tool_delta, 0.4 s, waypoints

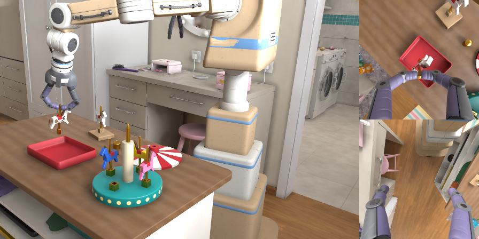R -15 84 1641, 0 100 0, -39 0 -92, 126, tips 0 -74 146, 0 74 147. L -371 302 1013, -18 95 26, 98 16 11, 2, tips 0 10 129, 0 -9 130. Base. Camera 1177, 2 30 95, 100 -5 0

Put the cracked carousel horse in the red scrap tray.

R500500500500500500500 L510496532504507452498t500496498i500506497 B500500500
